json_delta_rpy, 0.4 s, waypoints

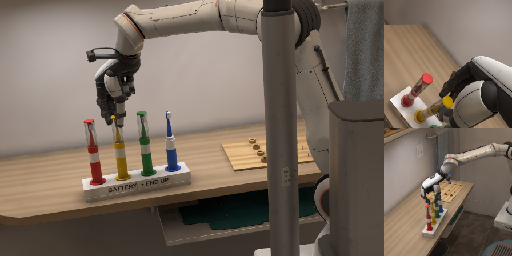R 510 500 215, 0 0 -100, 86 50 0, 20, tips 22 44 176, 34 85 178, 8 85 177, -14 61 80, -32 59 72. Camera -913 320 639, 95 -2 -31, -4 -100 -8

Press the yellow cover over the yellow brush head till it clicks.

{"arm": {"position": {"x": 0.1, "y": -0.8, "z": -0.7}, "rotation": {"roll": -0.2, "pitch": 0.3, "yaw": -0.1}, "grip": 0.18, "thumb": {"thumb_x": -0.1, "thumb_y": -1.9, "thumb_z": 0.0}, "index": {"index_x": 0.1, "index_y": 3.6, "index_z": -0.1}, "middle": {"middle_x": 0.1, "middle_y": 3.2, "middle_z": -0.1}, "ring": {"ring_x": -0.2, "ring_y": 0.3, "ring_z": -0.2}, "little": {"little_x": 0.5, "little_y": 0.0, "little_z": -0.1}}}
